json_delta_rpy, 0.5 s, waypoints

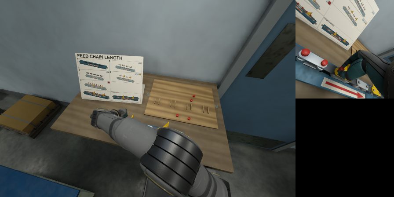R 300 381 932, 0 1 -100, 97 -26 0, 4, tips 13 28 104, 13 52 105, 5 38 53. Base. Head 13 50. Camera 14 177 1503, 62 14 -77, 23 -97 0

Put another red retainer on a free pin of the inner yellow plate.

{"arm": {"position": {"x": -0.9, "y": -0.1, "z": -9.1}, "grip": 0.00, "thumb": {"thumb_x": 0.1, "thumb_y": 6.9, "thumb_z": -2.1}, "index": {"index_x": 1.0, "index_y": -6.7, "index_z": -2.1}, "middle": {"middle_x": 0.0, "middle_y": 0.1, "middle_z": 0.0}}}
